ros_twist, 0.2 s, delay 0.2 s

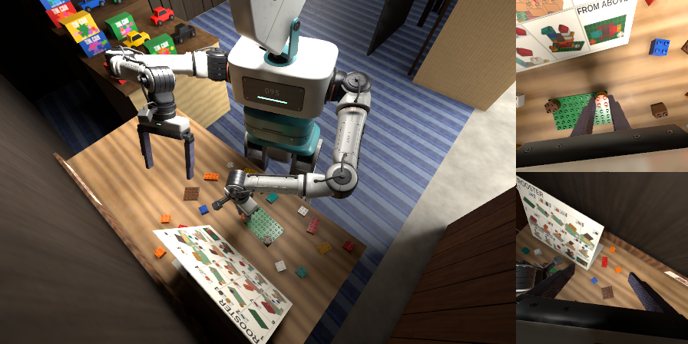R 468 -220 336, 44 2 -90, 4 -100 0, 128. L 427 -20 42, 0 0 -100, -46 -89 0, 31. Base. Camera 749 195 938, -50 -22 -84, -34 94 -4

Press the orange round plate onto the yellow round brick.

right_twist: {linear: {x: 0.000, y: 0.000, z: 0.000}, angular: {x: 0.00, y: 0.00, z: 0.00}}
right_gripper: {position: 0.128}
left_twist: {linear: {x: 0.002, y: 0.004, z: -0.022}, angular: {x: 0.00, y: 0.00, z: 0.00}}
left_gripper: {position: 0.021}
cmd_vel: {linear: {x: 0.000, y: 0.000}, angular: {z: 0.00}}
